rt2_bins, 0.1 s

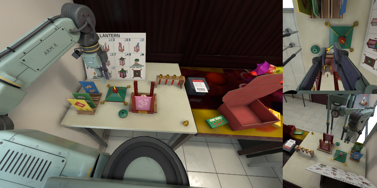R 596 216 205, 2 -1 -100, 100 1 2, 17. Base. Camera 232 5 547, 63 4 -78, 7 -100 0

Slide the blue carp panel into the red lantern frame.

0 134 146 127 128 127 127 219 128 128 128
